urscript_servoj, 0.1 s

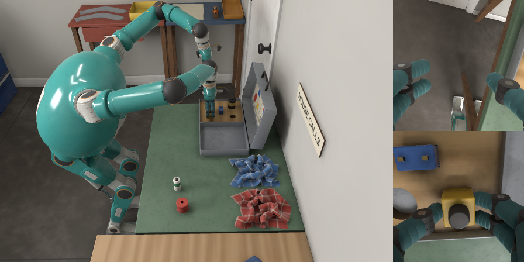R joints 133 43 -98 85 -72 76 -21, 551 -29 54, 2 -2 -100, -4 -100 1, 29, tips 0 -23 145, 12 23 146, -12 23 147. L joints 133 73 -92 102 -81 81 -25, 566 207 127, 20 3 -98, 14 -99 0, 60, tips 0 39 145, 12 -38 147, -12 -38 147. Torso joints 354. Base. Camera 461 -1264 1014, 1 75 -66, 100 -4 -2
servoj([2.3214, 0.7445, -1.7099, 1.4805, -1.2572, 1.3308, -0.3719]) # right
rq_move(197) # right
set_thumb([0.000, -0.023, 0.145]) # right
set_index([0.012, 0.023, 0.146]) # right
set_middle([-0.012, 0.023, 0.147]) # right
servoj([2.3159, 1.2695, -1.5975, 1.7739, -1.4211, 1.4151, -0.4428]) # left
rq_move(134) # left
set_thumb([0.000, 0.039, 0.145]) # left
set_index([0.012, -0.038, 0.147]) # left
set_middle([-0.012, -0.038, 0.147]) # left
set_torso([0.354])
set_base([0.000, 0.000, 0.0000])

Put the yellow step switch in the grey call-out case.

servoj([2.3102, 0.7416, -1.7140, 1.4833, -1.2668, 1.3184, -0.3679]) # right
rq_move(226) # right
set_thumb([0.000, -0.010, 0.141]) # right
set_index([0.012, 0.013, 0.144]) # right
set_middle([-0.012, 0.012, 0.143]) # right
set_thumb([0.000, 0.040, 0.145]) # left
set_base([0.000, 0.000, 0.0001])
